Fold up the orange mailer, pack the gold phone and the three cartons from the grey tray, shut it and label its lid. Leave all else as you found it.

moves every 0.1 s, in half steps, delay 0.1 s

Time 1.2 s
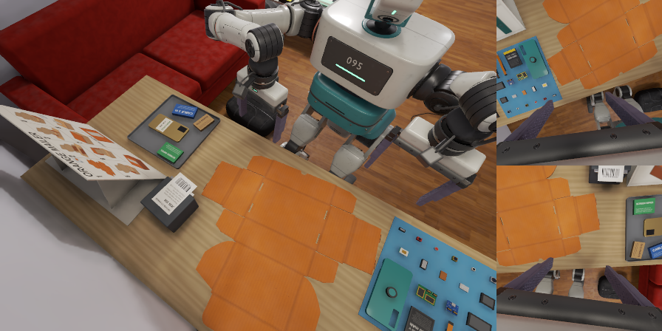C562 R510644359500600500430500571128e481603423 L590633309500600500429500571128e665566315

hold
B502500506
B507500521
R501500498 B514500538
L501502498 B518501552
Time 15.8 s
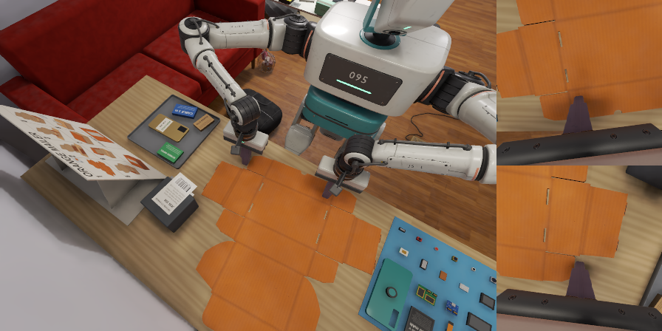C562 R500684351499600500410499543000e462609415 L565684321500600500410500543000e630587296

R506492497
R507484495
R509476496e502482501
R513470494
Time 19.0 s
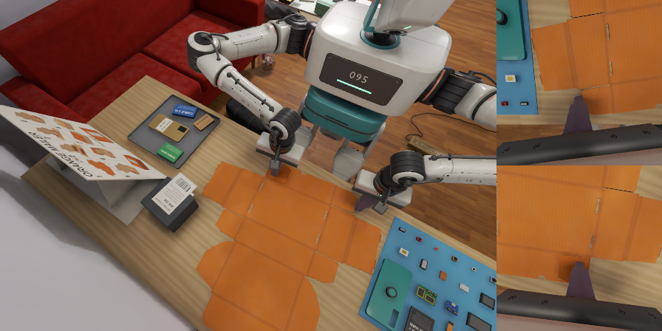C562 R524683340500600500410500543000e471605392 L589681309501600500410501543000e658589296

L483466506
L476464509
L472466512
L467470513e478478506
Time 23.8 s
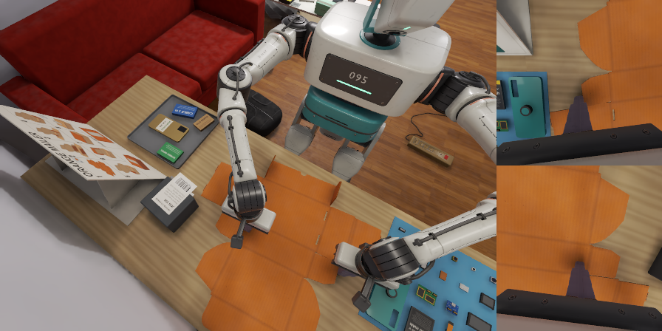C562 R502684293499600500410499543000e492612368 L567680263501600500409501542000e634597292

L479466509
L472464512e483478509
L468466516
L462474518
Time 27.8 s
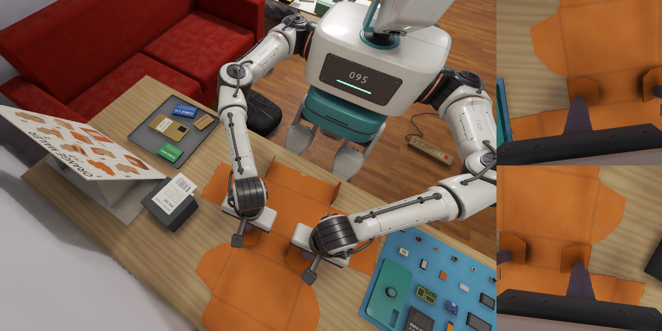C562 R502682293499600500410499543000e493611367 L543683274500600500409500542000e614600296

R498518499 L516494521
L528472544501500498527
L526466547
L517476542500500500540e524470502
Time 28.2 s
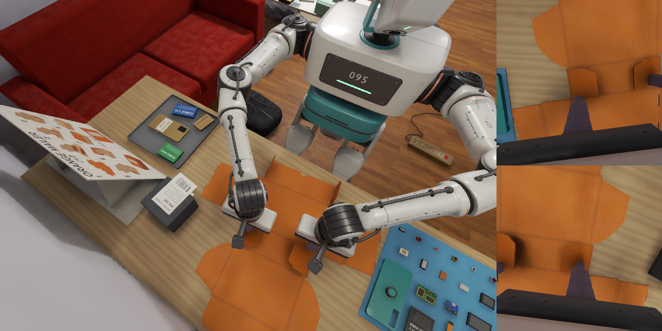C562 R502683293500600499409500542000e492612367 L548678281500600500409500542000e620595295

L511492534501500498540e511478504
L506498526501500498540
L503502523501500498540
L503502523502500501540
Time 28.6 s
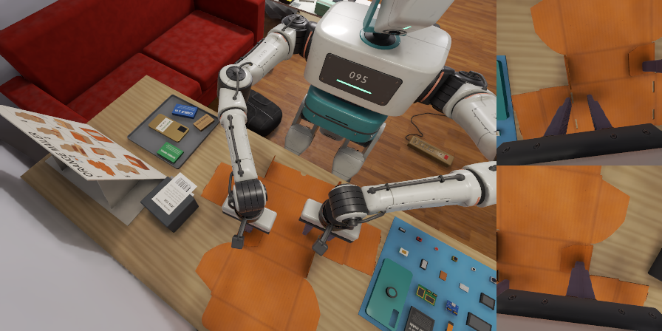C562 R502683293500600500409500542000e492612367 L550677288500600499409501542061e622591296

L504504525502500501540
R496512500500496500523 L504508525501500498540
R494508499500468500500 L503524523501500498526
R490502497502436501540 L503542518
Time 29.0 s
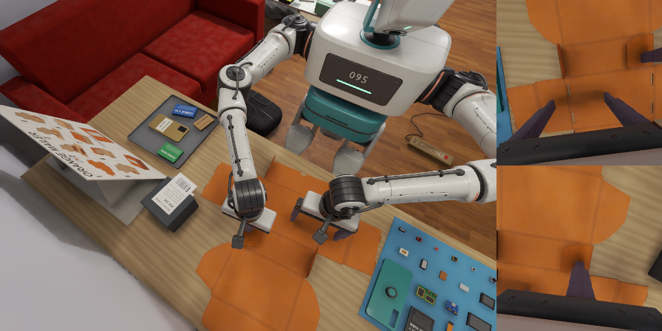C562 R501683293500600499406500534009e492612368 L551679294500600500409500542126e623591296

R494498494500420500536 L503546511
R503494495500416500538e505496496 L502538504
R497490498502416501500 L503528499
R490490497502416501520
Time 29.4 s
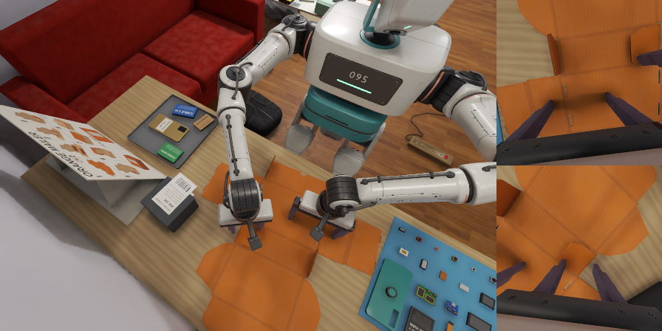C562 R500681292500600500404500473069e493612367 L551684295500600500409500542126e622593295

R488494498500418500500
R486496501500418500517e494492506
R484498504500418500500 Le496506500
R486496504500422500500
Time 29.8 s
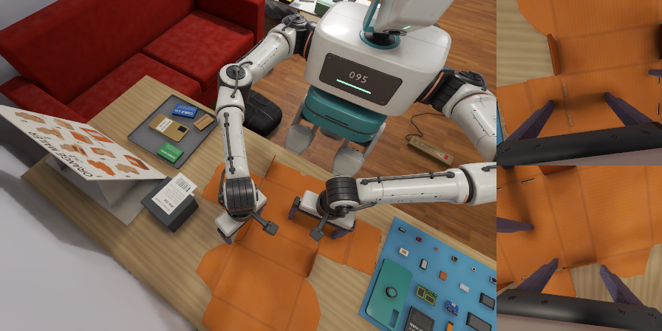C562 R497679293500600500438500421104e492611368 L551684295500600500409500542126e622593295

R490500501500450500500
R496502500500482500500
hold
hold
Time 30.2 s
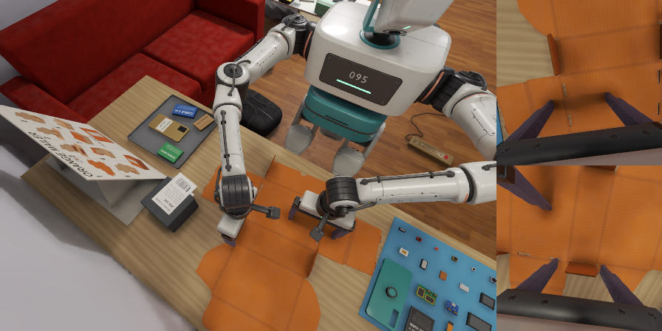C562 R496679294500600500458500409104e491611369 L551684295500600500409500542126e622593295

hold
hold
R499504495
hold
hold
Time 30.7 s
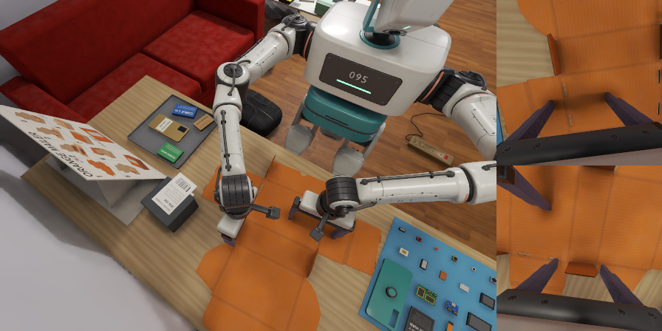C562 R496679293500600499457500410104e491611368 L551684295500600500409500542126e622593295

hold
R503504499500500500488
R504502500
R503496502
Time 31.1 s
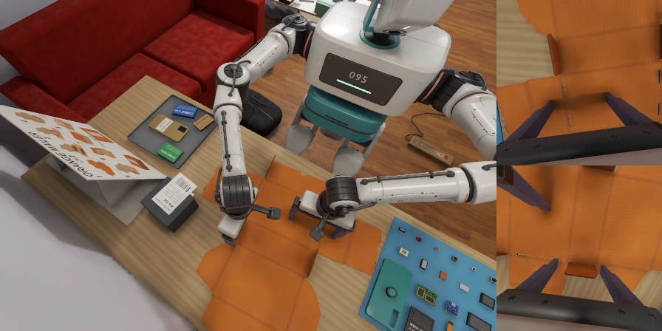C562 R496679293500600499457499410104e491611368 L551684295500600500409500542126e622593295

R503488506
R506478510
R507472516
R510470522
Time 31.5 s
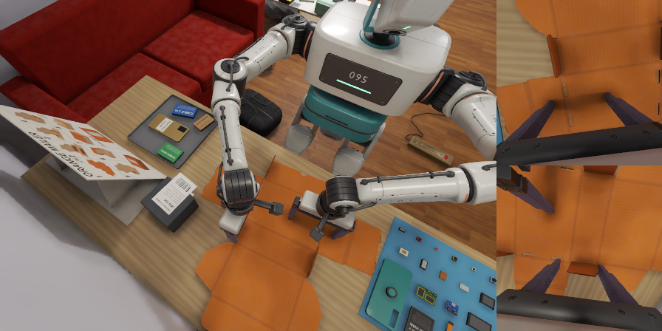C562 R497674295499600498457498410093e488608371 L551684295500600500409500542126e622593295

R514470529
R517472535
R520472541
R523480548
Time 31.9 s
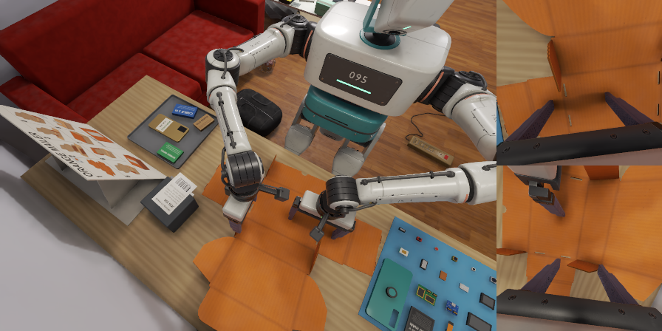C562 R500667302499600498457498410092e483604376 L551684295500600500410500543126e622593295

R524488551
R523498552505500499500e478490527
R524506551e481492526
R523514548
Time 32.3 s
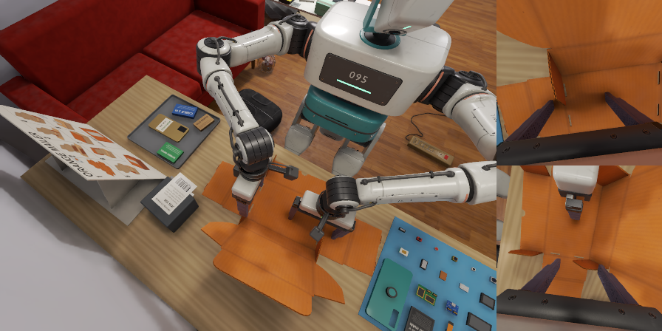C562 R505664312499600497457497410092e478602383 L551684295500600500410500543126e622593295

R521520544 L503526499
R519524543 L502510497
R517524539 L504496493500500500460
R510520527 L514490487500500500460
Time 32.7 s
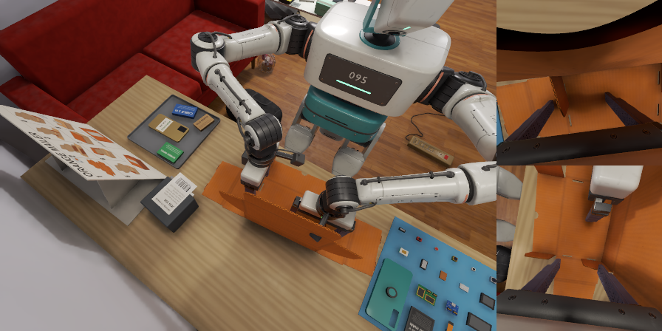C562 R509666321499600497457497410092e474603388 L551684295500600500410500543126e622593295

L522490485500500500460
L527496485500500500460
L527500485500500500460
L520502489500500500460
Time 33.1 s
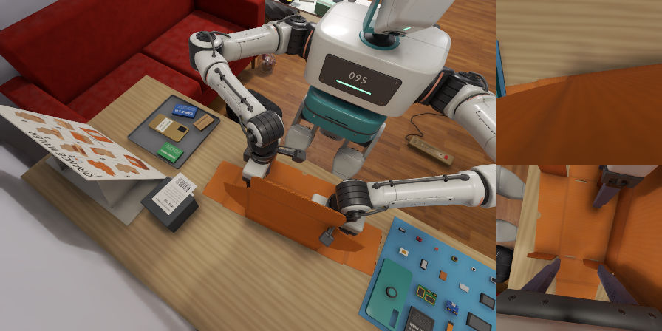C562 R510666321499600497457497410092e474603389 L557682291500600500410500543083e628592294

L513506494500500500460
L505516499500500500465
L503522499e494504499
L500516500
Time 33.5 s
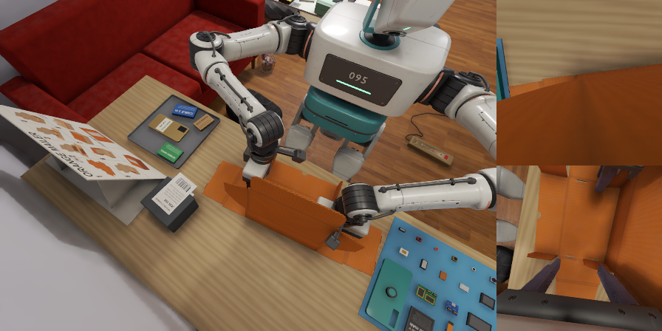C562 R510666321499600497457497410092e474603389 L558684291500600500410500543026e630593294

L500516500501500498474
R501512505
L500518500
hold
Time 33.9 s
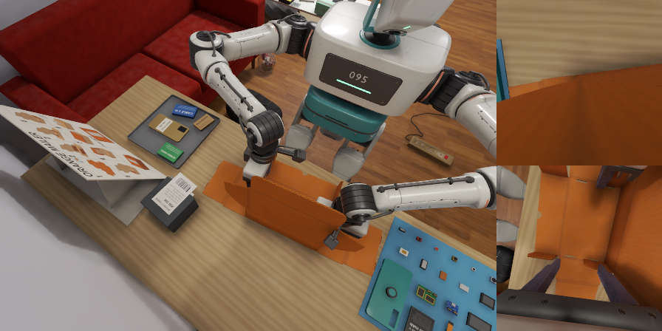C562 R510666322499600497457497410092e474603389 L558684291500600500410500544002e629593294

hold
hold
L503520499
L503526499
L503528499
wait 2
R519490539505502499505
R539474577505504499514e486478533
R547484591e482482540
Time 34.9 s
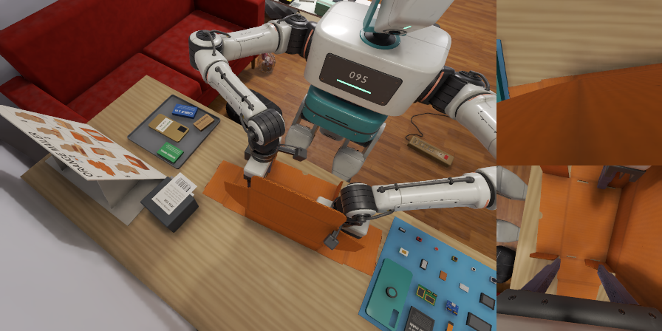C562 R513664328499600498457498410092e472600392 L558684291500600500410500544002e629593294

R547516591e479502536
R532564562e485524519
R512596528504500498486e493540501
R501572503
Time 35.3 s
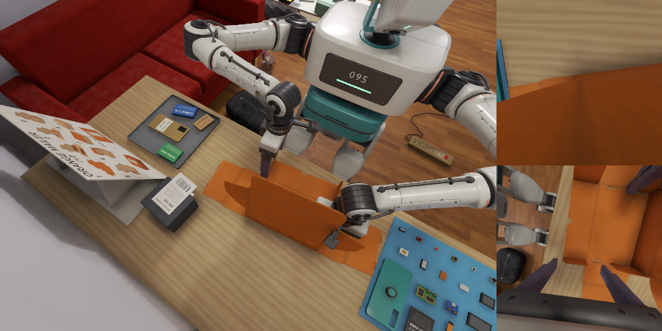C562 R521672343499600499456498410106e469605397 L558684291500600500410500544002e629593294

R497526494
R495498488
R494488487
R493480484
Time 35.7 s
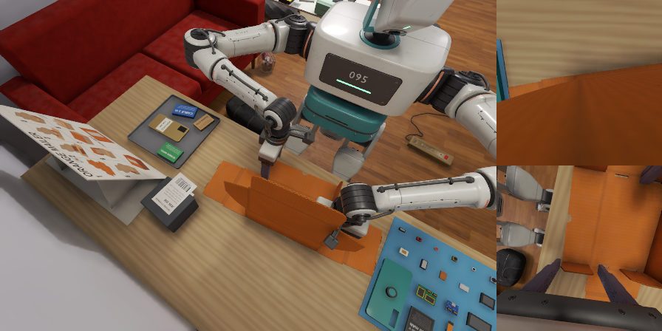C562 R520677342500600500456500410092e469606397 L558684291500600500410500544002e629593294

R490474481
R488470477
R486470471
R484470463
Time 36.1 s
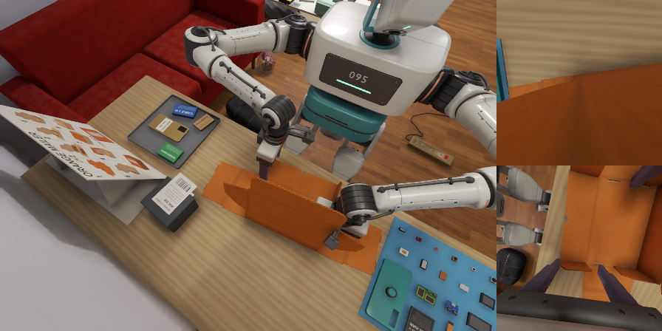C562 R518670338500600500456500410093e470603395 L558684291500600500409500542002e629593294

R482472460
R478478453
R476486449
R475494447
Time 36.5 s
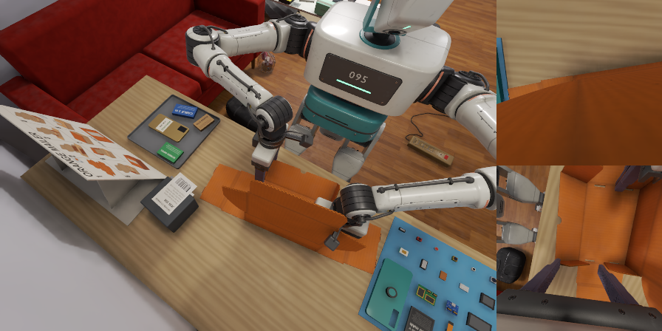C562 R515665331500600501456501410093e472602391 L558684290500600500409500541002e629593294

R473502446e515496478
R474512448
R476520457496502502477
R484522472
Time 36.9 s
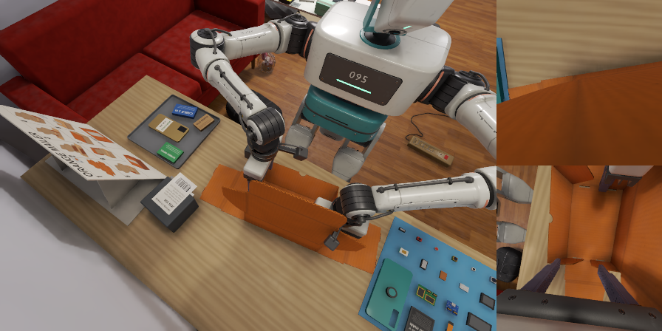C562 R510663321501600501456502410092e476601386 L558684290500600500409500541002e629593294

hold
hold
hold
hold
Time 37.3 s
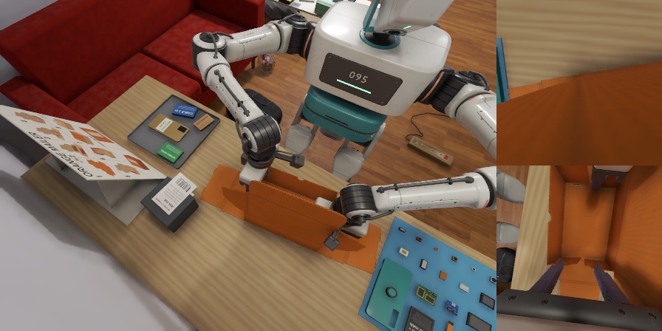C562 R509665319501600500455501411070e476602386 L558684290500600500409500541002e629593294

R498512499499500502480
hold
R498508496
hold
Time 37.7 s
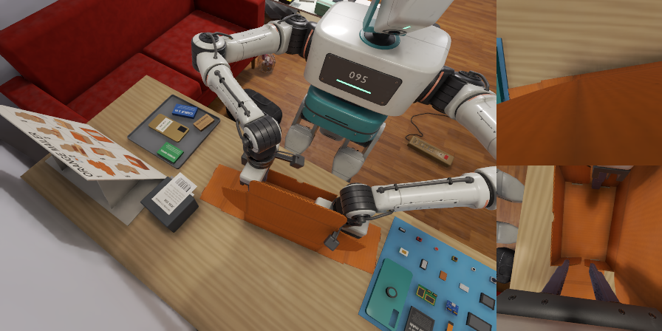C562 R509665319500600500455500411050e476602386 L558684290500600500409500541002e629593294

hold
hold
R492508491500494500500
R487508483500490500500 L504528500500504500540
R490512485499492502500 L504524500500504500540
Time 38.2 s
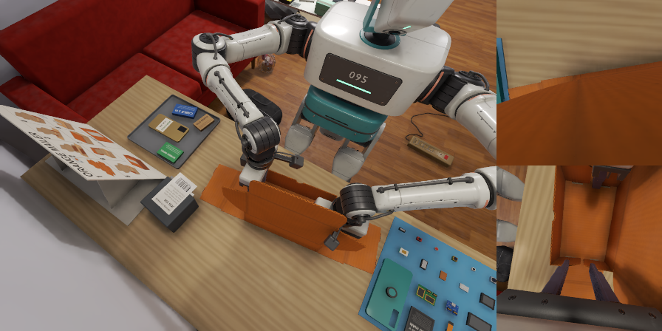C562 R508666318500600500459500409050e476603385 L558684290500600500409500542002e629593294

R495516493 L504516500500504500540
R499516497 L504504500500504500540
L506494501500502500539
L501492505500498500500
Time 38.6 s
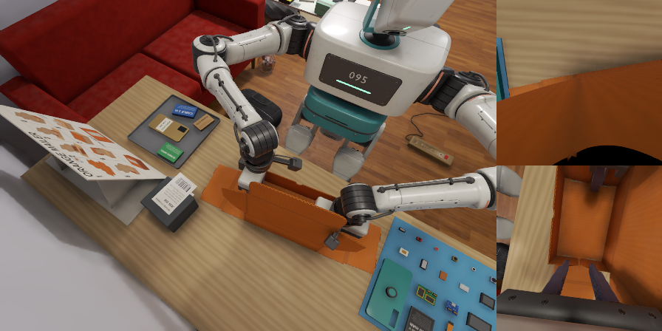C562 R507666317499600499460499408049e476603385 L559683291500600500409500542044e630593294

L499494511500496500500
L503500515
L504504516500498500500
L504514509
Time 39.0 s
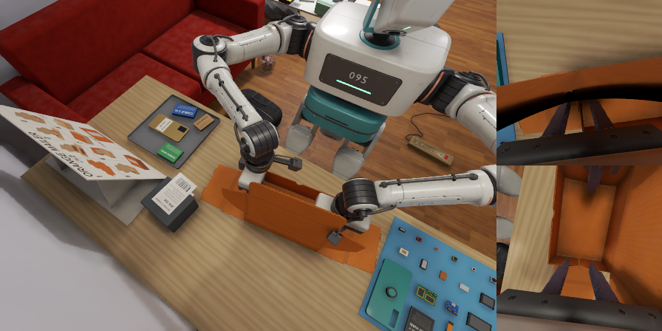C562 R507666317499600499460499408050e476603385 L559683294500600500408500540044e630592294

L504522500500500500460
L504518498500500500460
L504518498501500498460
hold
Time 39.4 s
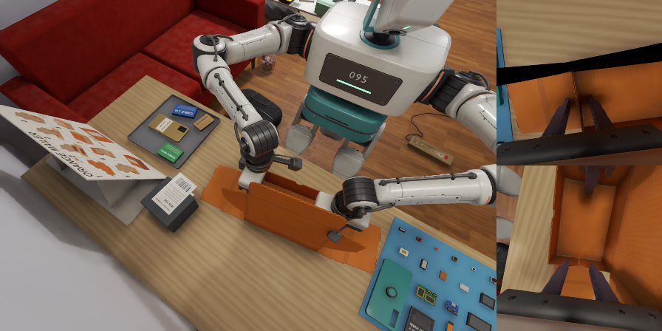C562 R507666317499600499460499408050e476603385 L560684294500600500408500540024e630592294

R499512502 L501518498500500500476
R499494502 L501524498
R496476502501506498487 L501528498e494506499
R475466507500534500500 Le494504499
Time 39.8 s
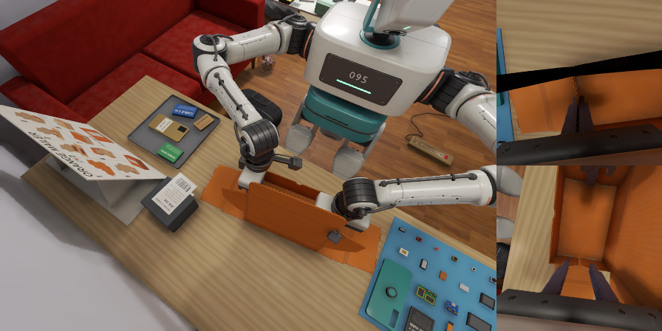C562 R507664317500600499458499409050e476602385 L560684294500600500408500540003e631592294

R452470516500564500472
R439488523501584498500e477488540
R432504526501592498487e476494542
R430514527500596500500e475502543
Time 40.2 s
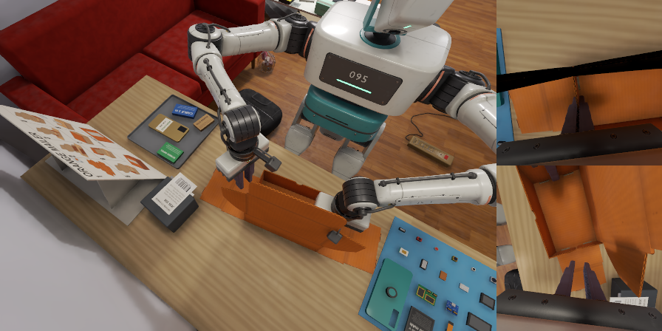C562 R495660322500600499415500448007e472599393 L560684294500600500408500540002e630592294

R429518528500596500493e477504544
R419530532501590498500
R411548535501584498500
R408564537502572501500
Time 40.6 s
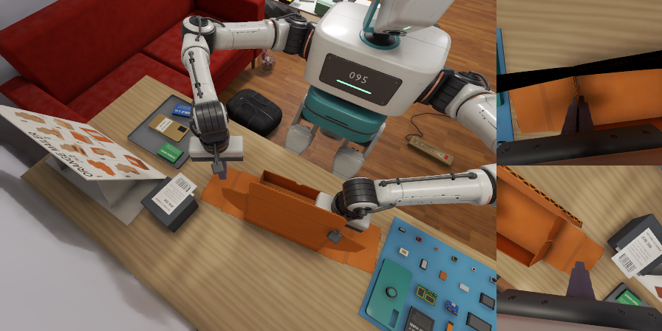C562 R477666330500600499401500515000e466603404 L560684294500600500408500540002e630592294

R416568535502556501500
R449546521500532500500
R483516506
hold
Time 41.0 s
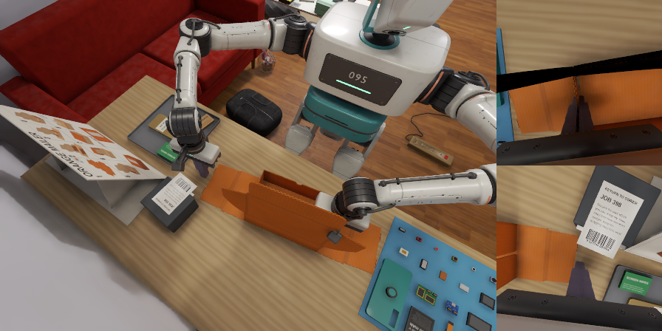C562 R466676335500600499409500541000e463607410 L560684294500600500408500540002e630592294

hold
R500526496e500504496
R500548496e499512497
R501548498e499512497
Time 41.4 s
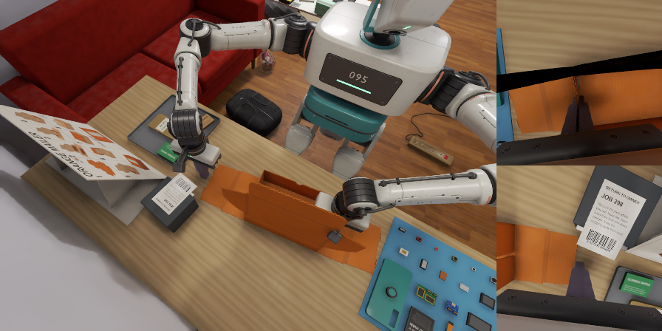C562 R466681335500600499408500540000e463608410 L560684294500600500408500540002e630592294

R502532497
R507516495
R511506493
R508500493
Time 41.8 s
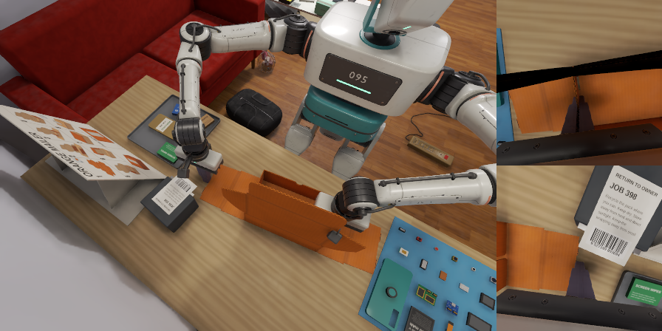C562 R467684334499600500409499541000e463609409 L560684294500600500408500540002e630592294

R508494493
R510480494
R511468493
R518462489
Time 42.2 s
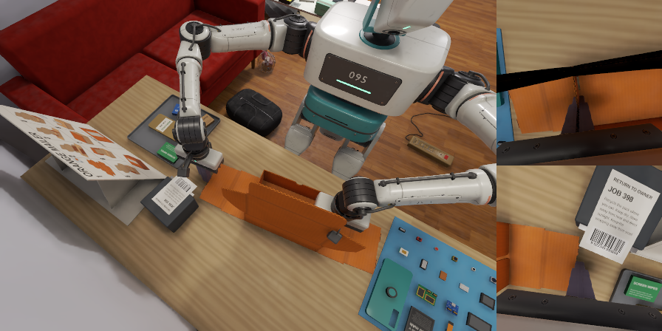C562 R467681334499600500409499541000e464608409 L560684294500600500408500540002e630592294

R523460488
R527464485
R530468485
R532476484
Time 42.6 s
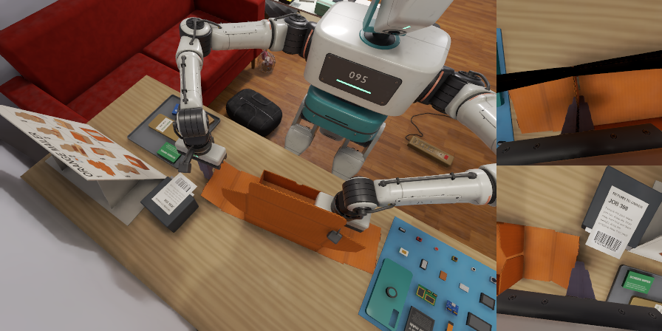C562 R471672333498600500409499540000e465605407 L560684294500600500408500540002e630592294

R533486482
R542514478496500486500
R552542474491498476500
R551554476488500472500e492530509
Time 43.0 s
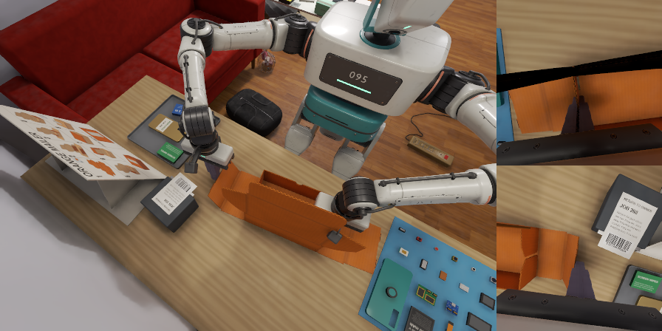C562 R479673329507600497409507540000e465607405 L560684294500600500408500540002e630592294

R548542477488500472500
R536510481491500476500
R535486483491498479500
R541470480491498479500
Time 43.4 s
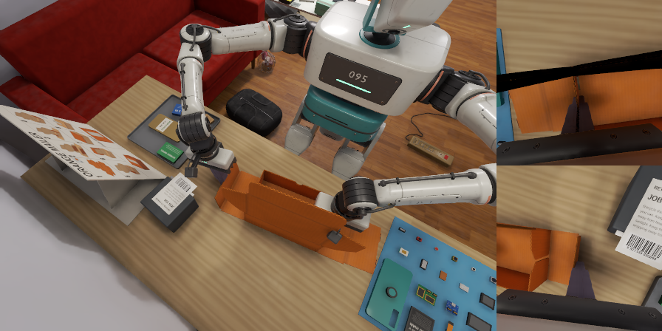C562 R486675326523597489411525539000e464610407 L560684294500600500408500540002e631592294

R535464483492500482515
R526472487492500482500
R524478486492500482538
R529482486493500480500
